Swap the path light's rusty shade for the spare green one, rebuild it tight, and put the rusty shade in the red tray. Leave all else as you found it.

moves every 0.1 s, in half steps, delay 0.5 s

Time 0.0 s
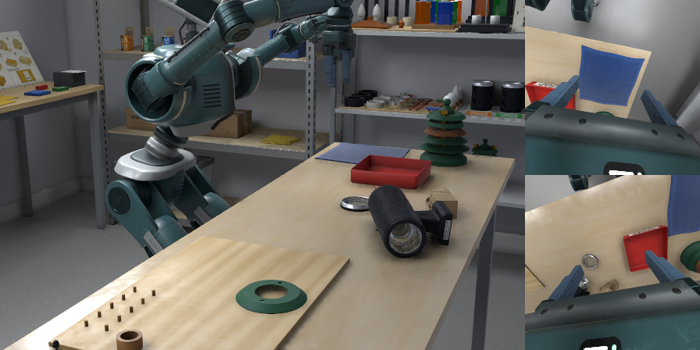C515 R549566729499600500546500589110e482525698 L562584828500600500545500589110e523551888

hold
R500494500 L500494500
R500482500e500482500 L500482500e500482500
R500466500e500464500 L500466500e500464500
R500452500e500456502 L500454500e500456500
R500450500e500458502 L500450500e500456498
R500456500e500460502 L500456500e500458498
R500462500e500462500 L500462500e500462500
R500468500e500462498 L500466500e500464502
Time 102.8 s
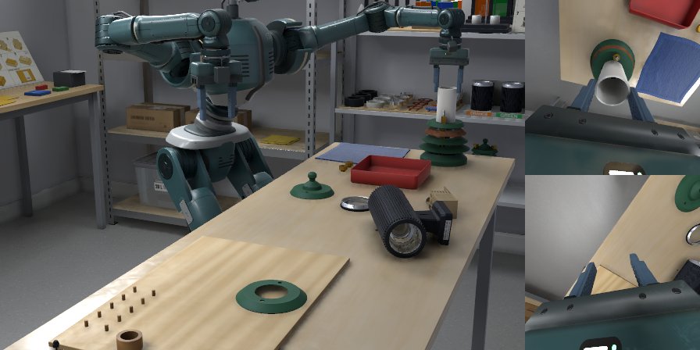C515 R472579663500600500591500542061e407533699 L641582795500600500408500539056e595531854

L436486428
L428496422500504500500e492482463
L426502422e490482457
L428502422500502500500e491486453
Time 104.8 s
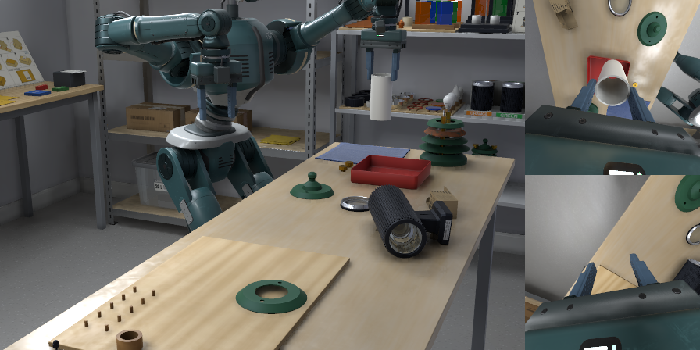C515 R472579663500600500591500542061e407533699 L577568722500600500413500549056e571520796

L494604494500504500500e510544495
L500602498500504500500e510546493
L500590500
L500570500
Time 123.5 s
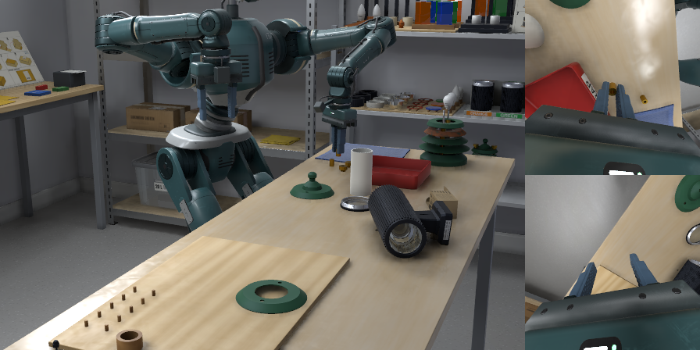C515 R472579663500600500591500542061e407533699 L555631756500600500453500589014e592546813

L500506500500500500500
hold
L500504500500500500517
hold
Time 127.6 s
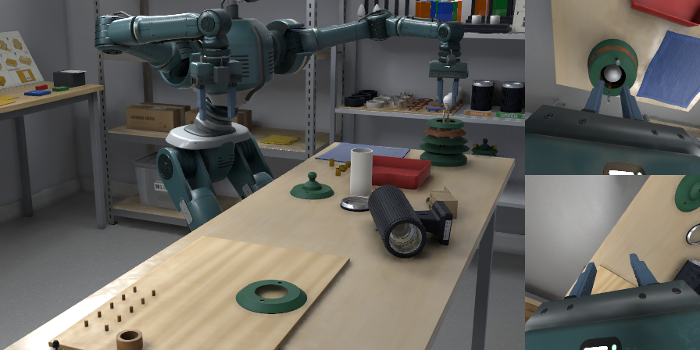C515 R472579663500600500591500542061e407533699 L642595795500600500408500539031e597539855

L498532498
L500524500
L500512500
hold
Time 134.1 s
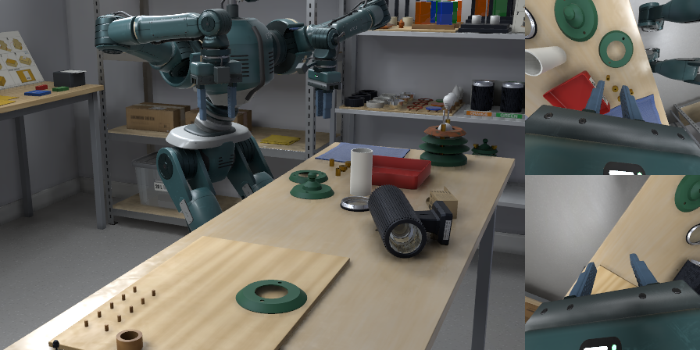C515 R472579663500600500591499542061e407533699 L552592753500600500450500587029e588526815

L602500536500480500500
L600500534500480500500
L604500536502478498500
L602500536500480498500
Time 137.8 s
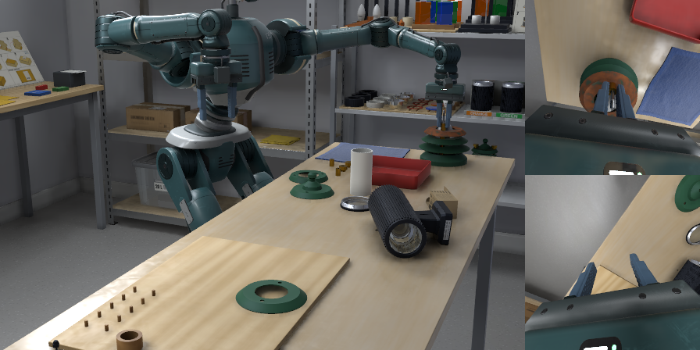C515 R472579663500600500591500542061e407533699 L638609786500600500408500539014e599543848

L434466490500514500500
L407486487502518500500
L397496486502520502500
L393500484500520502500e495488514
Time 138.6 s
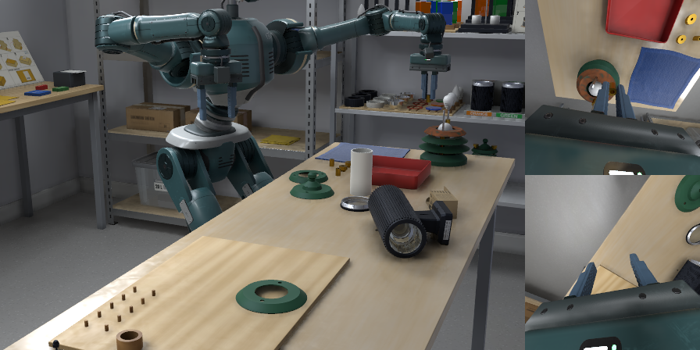C515 R472579663500600500591500542061e407533699 L619588783501600500414500551014e597534854

L395500484500520500500
L395502484500520500500
L393506484502520502500
L397516484502522502500e493482446
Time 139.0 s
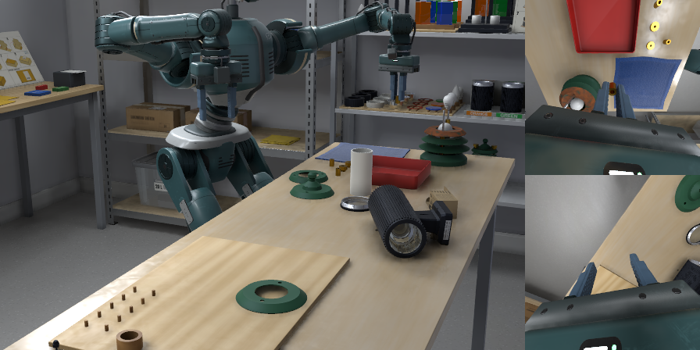C515 R472579663500600500591500542061e407533699 L595589779500600500423500564014e596531853

L399532484500524502500e491484439
L411552487500526502500e496502438
L430574490500526502500e498522436
L452590493500524502500
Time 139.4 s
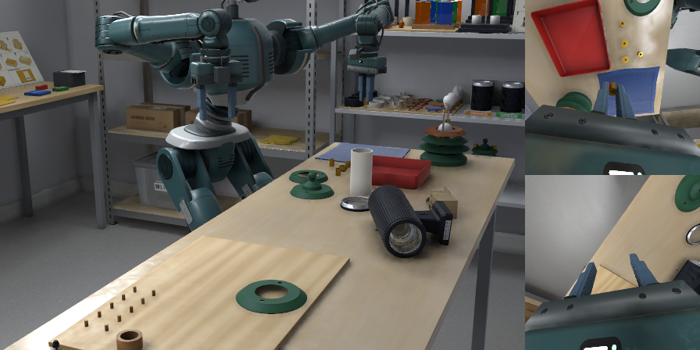C515 R472579663500600500591500542061e407533699 L569589774500600500436500576014e595528845

L472600494498524500500
L486604497498522500500
L494606500500520500500e504554468
L500598500500516500500e502550474
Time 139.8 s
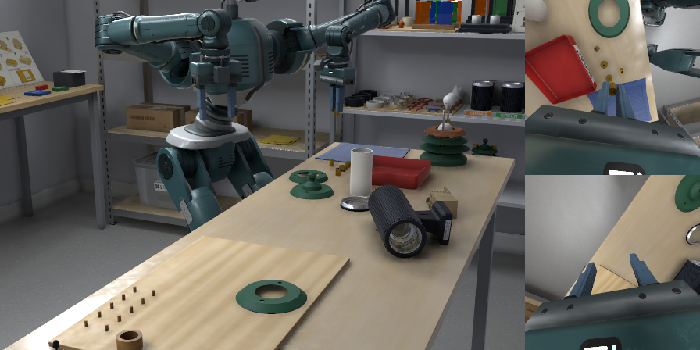C515 R472579663500600500591500542061e407533699 L551603772500600501452499588014e594528831

L500584498498512500500e499546478
L500562498e499534484
L500536500
L502516500500500500500
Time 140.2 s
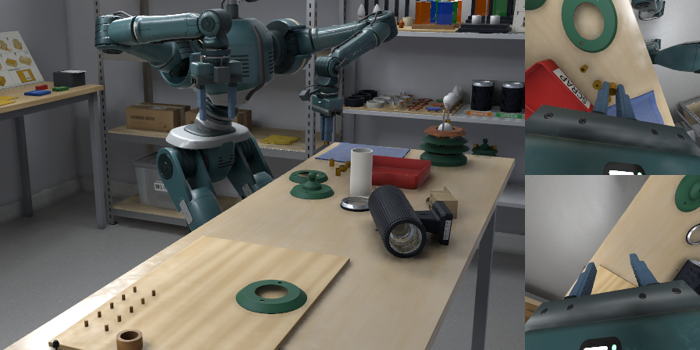C515 R472579663500600500591500542061e407533699 L548623771500600501465500594014e594540822

hold
hold
hold
L500504500500500500514
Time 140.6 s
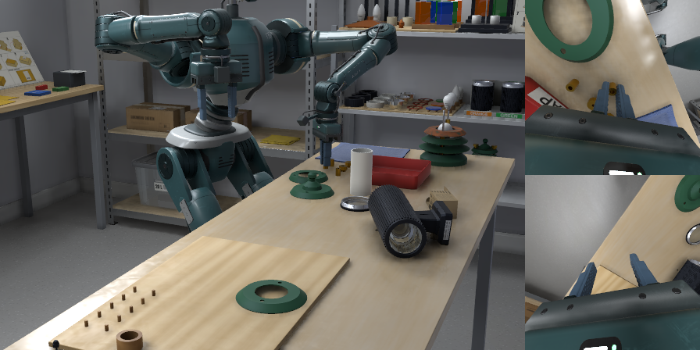C515 R472579663500600500591500542061e407532699 L548637771500600500470500596014e594548818

L500502500
hold
L502496500
L502480500
L500458500
L500430502500494500500
L500408500500488500500
L504398502502484500500e496440528
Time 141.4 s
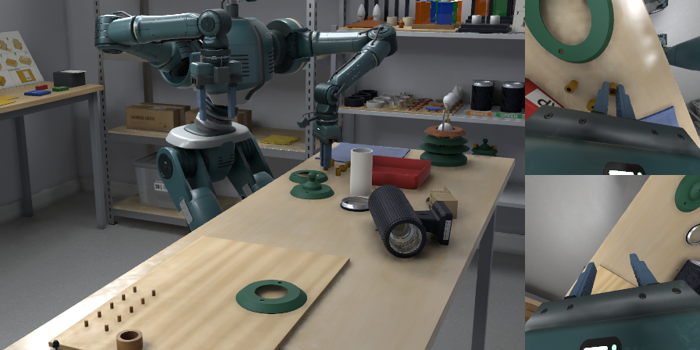C515 R472579663500600500591500542061e407533699 L548637771500600500471500596014e594548818

L508400504502482500500e494442532
L522400507500480500500e497448548
L537408512500478500500
L557424519502476500500
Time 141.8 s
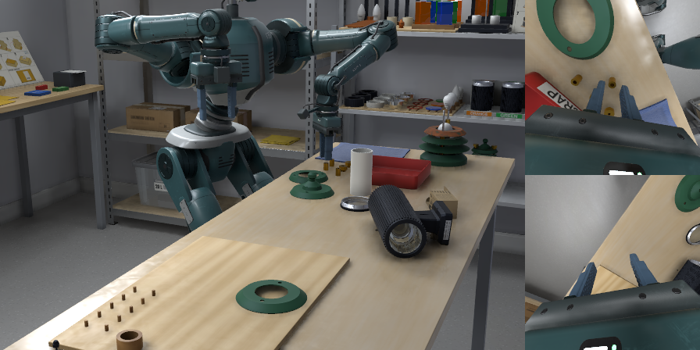C515 R472579663500600500591500542061e407532699 L548626771500600499468501595028e595540822

L575442524502476500500
L587462527500478500500
L592478529500480500500
L598490532500480498500
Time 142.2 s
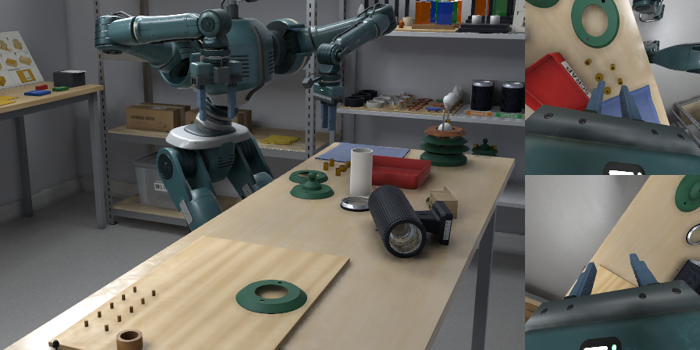C515 R472579663500600500591499542061e407533699 L553601773500600499452501588028e594529833

L600498532500482498500
L598500532500482500500e497516550
L598500532500482500500e496512542
L598498532500482498500
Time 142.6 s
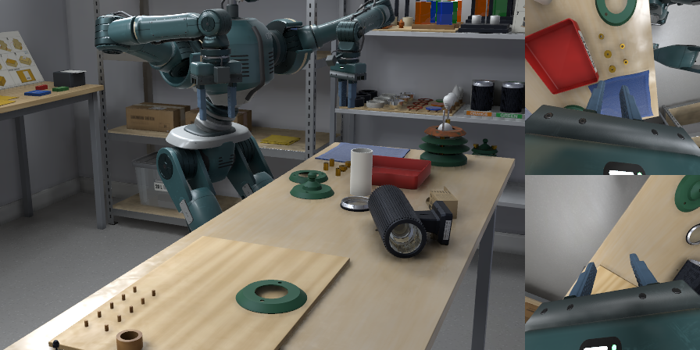C515 R472579663500600500591499542061e407533699 L571591779499600500438500578028e596530849

L598500532500482498500
L598500532500482498500
L598500532500482498500
L598500530500482498500
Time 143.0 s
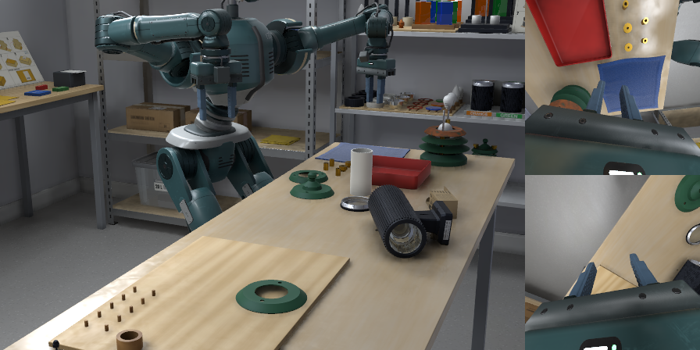C515 R472579663500600500591499542061e407533699 L590591786499600500428500570028e595534861

L598500530500482500500e500500498
L596500532500484500500e503496488
L596500530500484498500e505502482
L585516527500482498500e507506478
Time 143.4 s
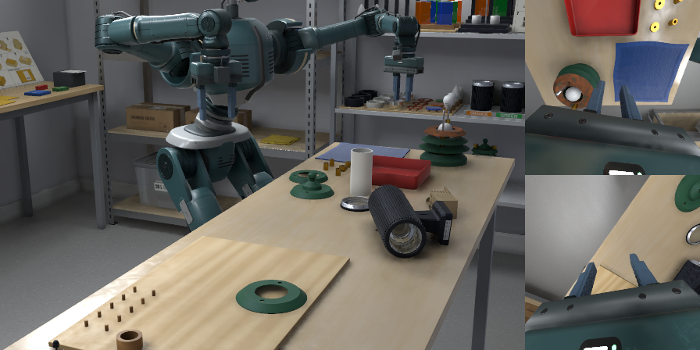C515 R472579663500600500591499542061e407533699 L612591793500600500419500559028e595537866

L567530520500484498500
L539522510500490498500
hold
hold
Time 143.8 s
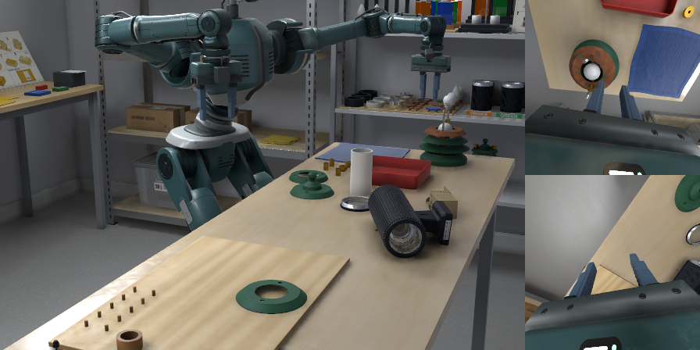C515 R472579663500600500591499542061e407533699 L634591801499600500412500548028e596538864

hold
L500530500
L500560500
L498564500
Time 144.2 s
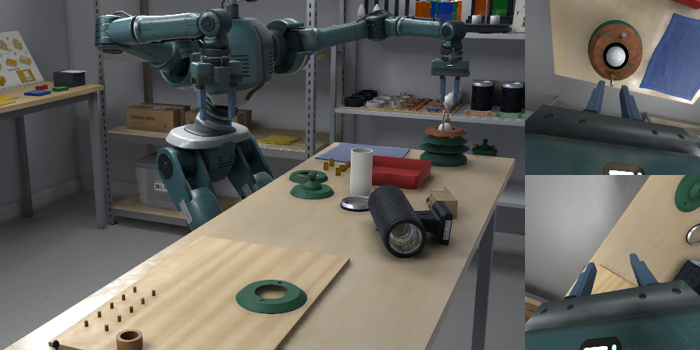C515 R472579663500600500591500542061e407533699 L646595805500600500408500539028e597539861

L498552500
L498538500
L500526500
L500514500
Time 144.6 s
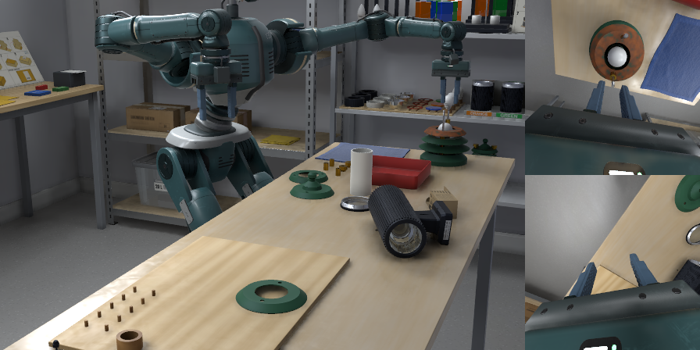C515 R472579663500600500591499542061e407533699 L646602805500600500408500539028e597542861

hold
L500500500
hold
L500500500500500500472
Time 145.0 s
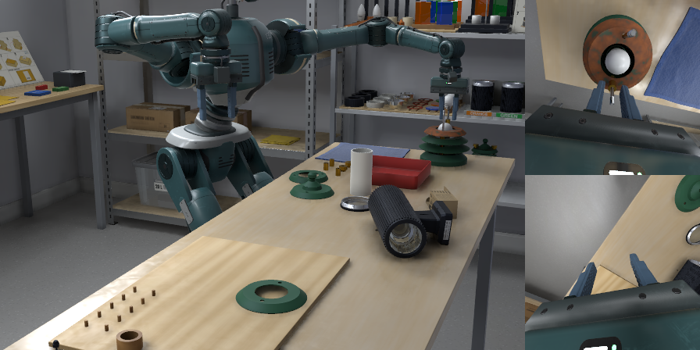C515 R472579663500600500591500542061e407533699 L645610805500600500408500539028e598545861

hold
hold
hold
L500498500
L500482500
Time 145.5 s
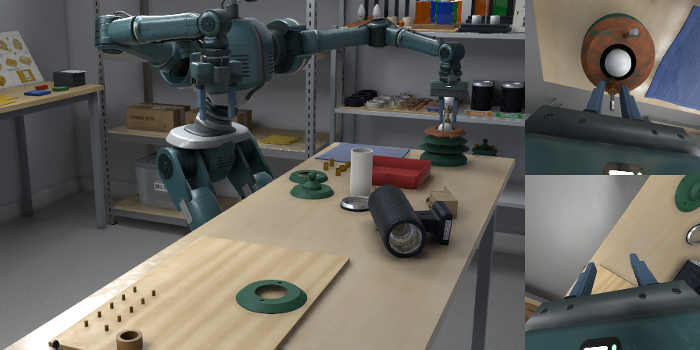C515 R472579663500600500591500542061e407533699 L646611805500600500408500539019e598545861

L500464500e498482500
L500444500e496478502
L500430500e496476500
L500426500500502500500e496474498
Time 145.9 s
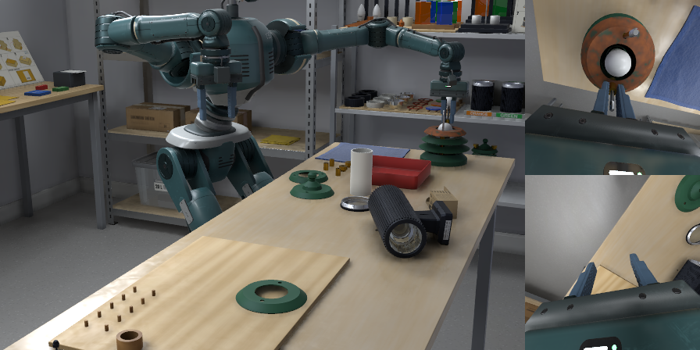C515 R472579663500600500591500542061e407533699 L646611805500600500408500539014e598545861

L490428497500506500500
L455450487500514500500
L419478477502520500500
L401492472502524502500
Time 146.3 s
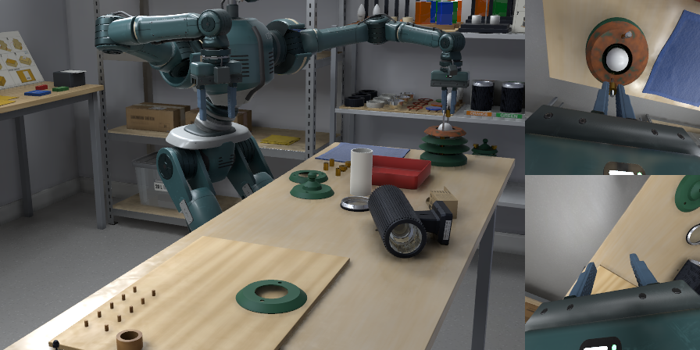C515 R472579663500600500591500542061e407533699 L646600805501600500408501539014e597541861

L396498470500524502500
L396502470500522502500e495492510
L394502470500524502500e496486502
L394502468500524502500
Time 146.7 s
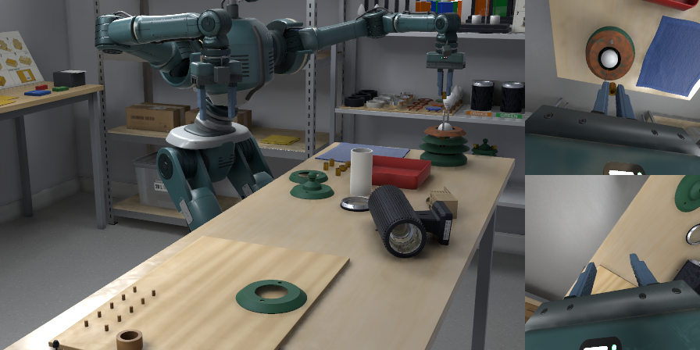C515 R472579663500600500591500542061e407533699 L636589802501600500412501548014e595537864

L394502470500524500500
L396502470500524502500
L396502470500524502500
L396502470500524502500
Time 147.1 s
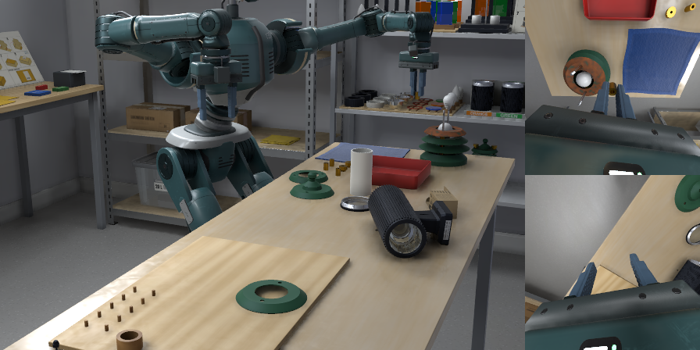C515 R472579663500600500591500542061e407533699 L610588794500600500424500565014e594536867

L394500470500524502500e501474450
L396500468500522502500e497468442
L396502468500522500500
L398504470500524500500
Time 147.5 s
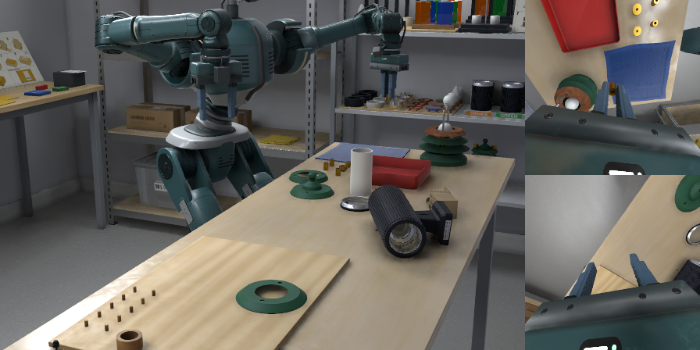C515 R472579663500600500591500542061e407533699 L587588787501600500437501578014e595534862

L396508470500526502500
L402522470500526502500
L407540473500530502500e481492407
L421564477500532502500
